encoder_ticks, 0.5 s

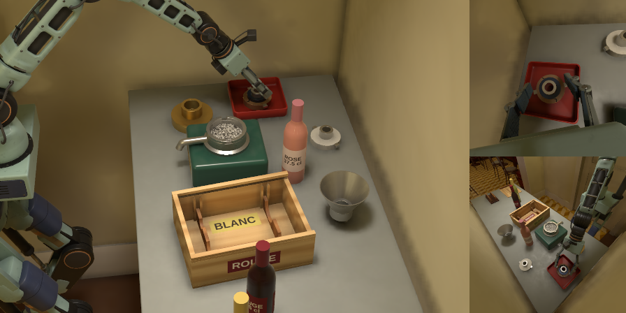R joints -21 42 0 92 1 11 -1, 688 253 68, 54 21 -81, 36 -93 0, 80. Torso joints 333. Base. Camera 407 -1457 1373, 9 73 -67, 99 -12 1
1809,2524,2047,3093,2057,2171,2040,80,333,0,0,2048

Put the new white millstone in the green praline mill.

1858,2519,2044,3011,2062,2277,2034,80,333,0,0,2048
